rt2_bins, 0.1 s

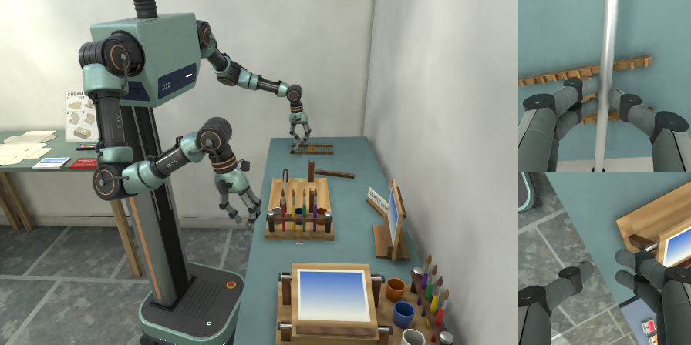R 471 -320 238, 22 2 -98, 97 -12 21, 21, tips 0 -20 145, 12 19 146, -12 19 146. L 391 568 75, 13 3 -99, -99 6 -12, 6, tips 0 11 145, 12 -11 147, -12 -12 146. Base. Camera 794 -973 767, -34 81 -48, 93 35 -6

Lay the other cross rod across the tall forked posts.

0 128 128 128 128 128 128 210 128 128 128 128 128 128 128 128 128 132 118 137 129 131 108 255 128 128 128 128 128 128 128 128 128 128 128 128
